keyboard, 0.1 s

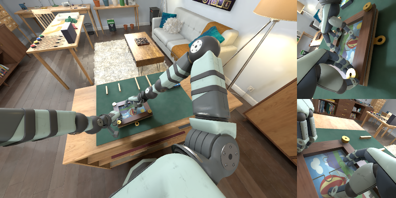R -118 554 348, -29 90 -33, -80 -3 61, 60, tips 13 3 104, 20 76 105, 5 76 105, -8 34 55. L -175 541 248, 1 100 1, -28 1 -96, 17, tips 13 -24 104, 19 -54 105, 5 -53 105, -8 -34 50. Base. Head -34 52. Camera 600, 0 79 61, 100 0 0

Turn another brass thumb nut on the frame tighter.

R> x2 L> e4 x16
